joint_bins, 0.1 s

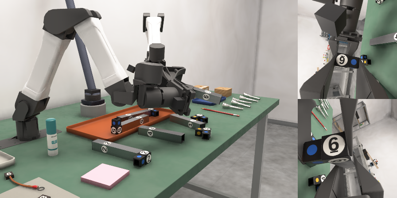R joints 29 27 126 -57 49 101, 407 58 941, 33 94 -8, 27 -1 96, 25. L joints 47 -17 158 -35 113 101, 341 34 946, 89 -39 -25, -27 2 -96, 46. Camera 868 -680 1103, -63 74 -22, 76 65 1

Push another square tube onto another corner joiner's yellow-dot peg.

128 128 129 128 128 129 49 128 128 128 129 127 128 123
